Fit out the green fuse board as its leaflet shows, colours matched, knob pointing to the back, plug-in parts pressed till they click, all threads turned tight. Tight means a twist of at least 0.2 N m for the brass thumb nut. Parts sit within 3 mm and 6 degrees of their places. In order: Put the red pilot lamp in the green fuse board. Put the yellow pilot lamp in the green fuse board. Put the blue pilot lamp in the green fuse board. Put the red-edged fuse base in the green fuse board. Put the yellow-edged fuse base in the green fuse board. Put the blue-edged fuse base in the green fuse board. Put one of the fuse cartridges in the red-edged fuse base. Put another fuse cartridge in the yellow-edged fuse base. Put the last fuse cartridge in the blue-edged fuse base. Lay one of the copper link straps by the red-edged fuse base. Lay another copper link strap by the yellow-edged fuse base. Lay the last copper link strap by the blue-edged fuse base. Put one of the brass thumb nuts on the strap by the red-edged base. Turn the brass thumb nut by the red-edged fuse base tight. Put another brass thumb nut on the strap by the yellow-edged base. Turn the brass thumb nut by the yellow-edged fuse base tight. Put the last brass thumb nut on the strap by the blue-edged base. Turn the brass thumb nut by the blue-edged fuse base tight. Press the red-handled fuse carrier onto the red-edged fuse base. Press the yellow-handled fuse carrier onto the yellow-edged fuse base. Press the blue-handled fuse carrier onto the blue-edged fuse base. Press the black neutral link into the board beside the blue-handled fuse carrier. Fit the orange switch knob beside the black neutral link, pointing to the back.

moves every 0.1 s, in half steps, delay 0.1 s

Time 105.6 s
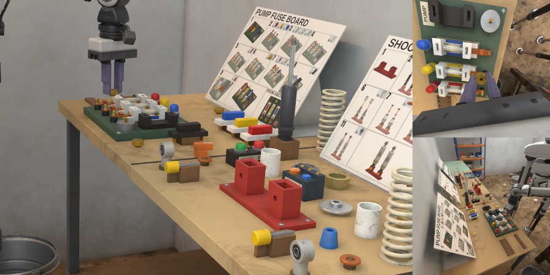C516 R446593655501600499436500424022e355523673

R465508557502484500500
R476508540500492500500
R486510521
R495510507
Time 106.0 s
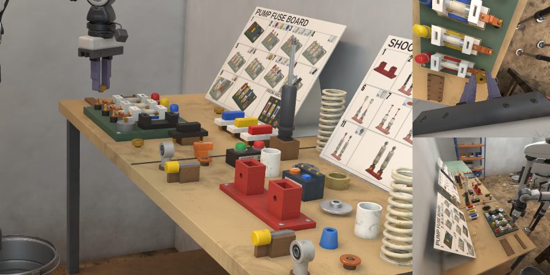C516 R439594665501600499444500417022e349524671

hold
R502502498
hold
hold
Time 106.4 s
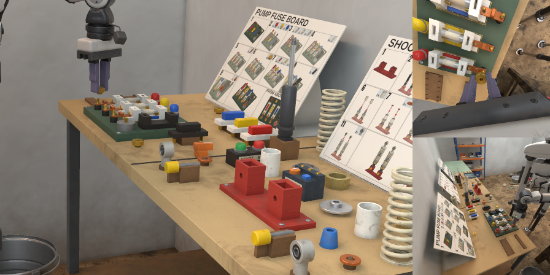C516 R439596666501600500444500417022e348524671

hold
R497506497
R493512495500500502500
R495512497
R498512498
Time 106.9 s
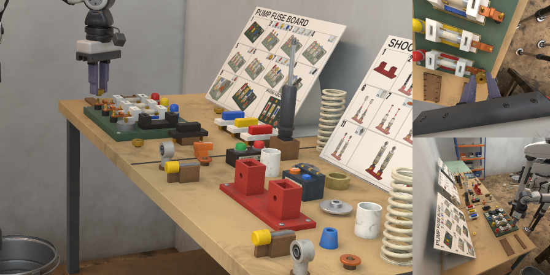C516 R438597665500600500444500417022e348525671

R500514500
R500516500
R500514500
R500510500
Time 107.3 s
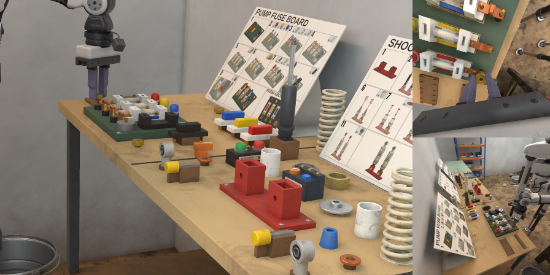C516 R438601665500600500444500417022e348526671

hold
hold
R500506500500548500500
R500506498500596500500
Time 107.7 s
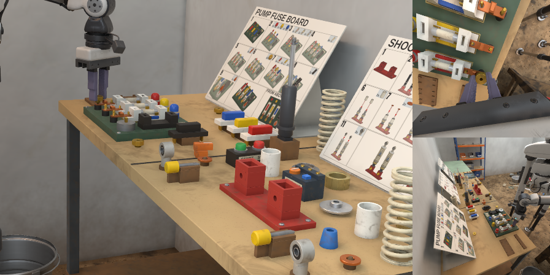C516 R438601665500600500441500419022e348527671

R500506498500616500500e498536509
R500506498500618498500
R500506498500618498500
R500506498500618500500
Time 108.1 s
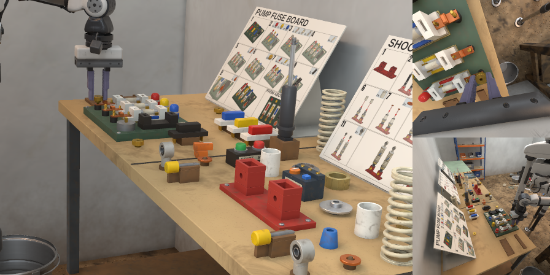C516 R438601665501600500400501491022e347533673

R500506498498618500500
R500506498498618500500
R500504498500618500500
R498504498500618500500e499532504
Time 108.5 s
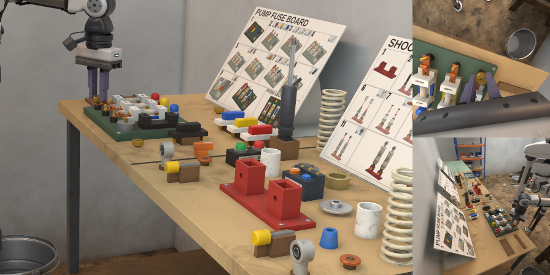C516 R438601665500600500429500570022e347537674

R498504498498618500500
R498504498498618500500
R498504498500618500500
R498504498500618500500
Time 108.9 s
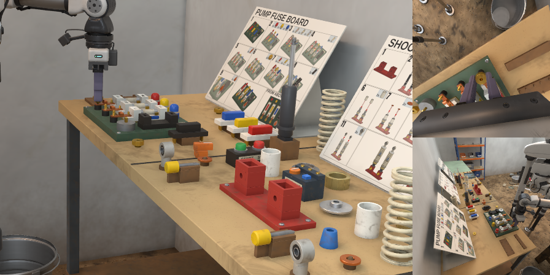C516 R438601665500600500497500600022e347541674

R498504500498618500500
R498504500498618500500
R498504500500618500500
R498504500500618500500
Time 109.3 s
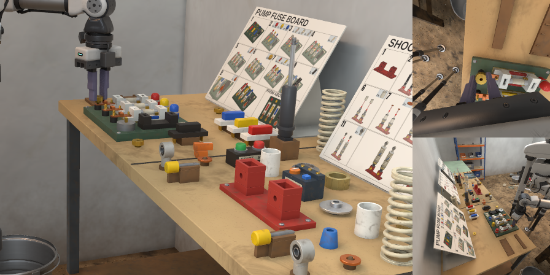C516 R438601665500600500581500559022e347545675

R498504500500618500500e502524502
R498504500500618500500
R498504500500618500500
R500504500500618500500
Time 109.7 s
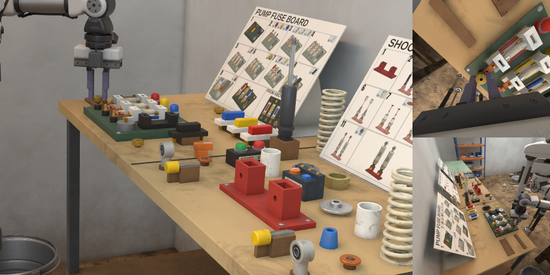C516 R438601665500600500597500476022e347549675

R500504500500618500500
R500504500500616500500
R500504500500616500500e500520502
R500504500498610500511
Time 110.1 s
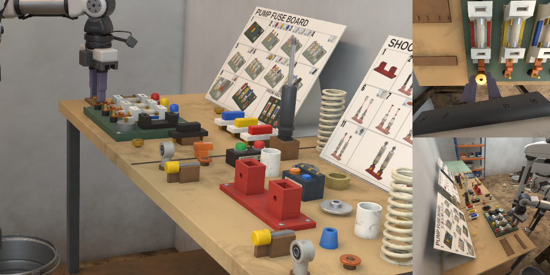C516 R438601665500600500545500411022e348551675

R500504500498570500500
R500504500500526498500
R500504500500506498500
hold
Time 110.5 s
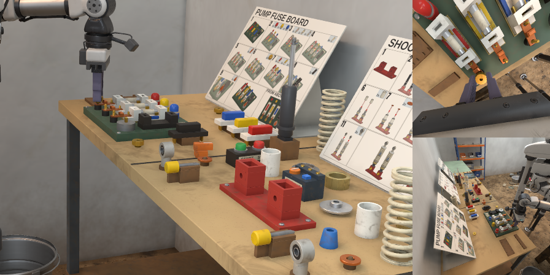C516 R438602665501600500504500400033e348553675

hold
R500498500500492500500
R500496500500450500500
R500494500500406502500
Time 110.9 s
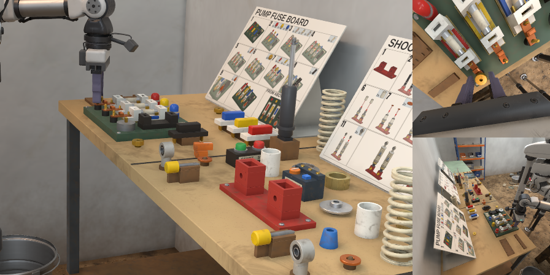C516 R438602665501600500511500401033e348552675

R500496500500384502500
R500500500500380500500
R500500500500380500500
R500500500500380500500
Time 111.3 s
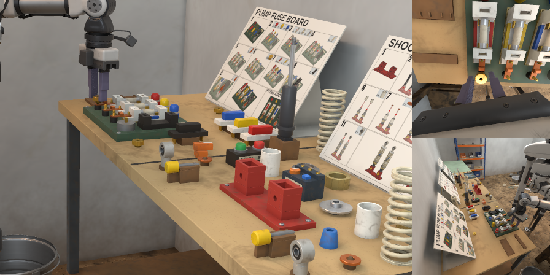C516 R438601665500600500582500442033e348548675

R500500500500378500500e498490498
R500500500500378500500
R500500500500380500500
R500500500500380500500
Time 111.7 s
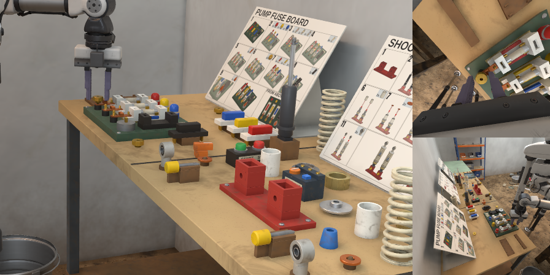C516 R438601665500600500596500529033e347545675

R500500500500380500500
R500500500500380500500e498488498
R500500500500380500500
R500500500500380500500
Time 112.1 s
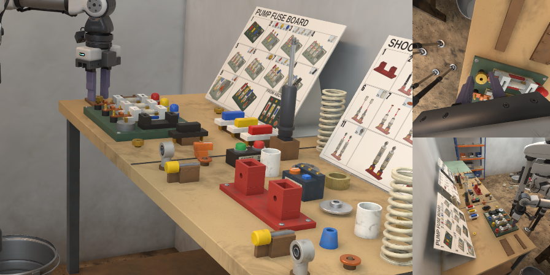C516 R438601665500600500538500593033e347542674

R500500500500380500500
R500500500500380500500
R500500500500380500500
R500500500500380500500e497482497
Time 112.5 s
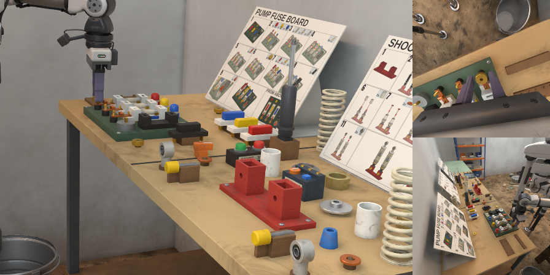C516 R438601665500600500451500587033e347536673

R500500500500380500500
R500500500500380500500
R500500500500380500500
R500500500500380500500
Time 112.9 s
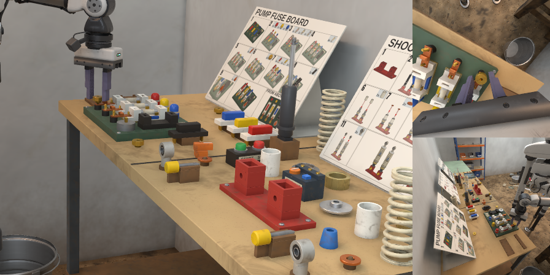C516 R438601665501600500401501516033e347531672

R500500500500380502500
R500498500500380502467e505474495
R502498500500380500500
R500500500500386500500
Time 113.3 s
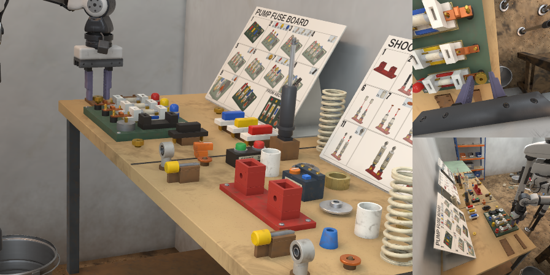C516 R438601665500600500426500433033e349525671

R500500500500428500500
hold
hold
R500500500500500500500
